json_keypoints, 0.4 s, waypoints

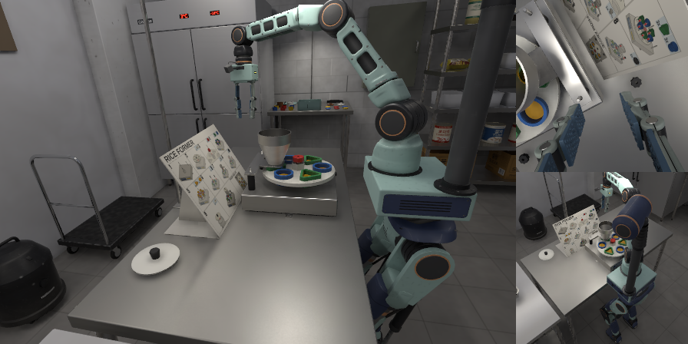R 550 -222 308, 1 10 -100, 97 -24 -1, 48. Base. Camera 257 839 502, 22 -90 -38, -98 -21 -6
{"arm": {"points": [548.5, -233.8, 427.9, 517.1, -214.3, 308.8, 583.0, -230.6, 308.1]}, "base": [0.0, 0.0, 0.000]}

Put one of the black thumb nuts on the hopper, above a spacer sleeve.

{"arm": {"points": [607.1, -287.8, 407.2, 581.2, -260.4, 288.4, 644.7, -284.2, 288.4]}, "base": [-0.1, -0.2, 0.000]}
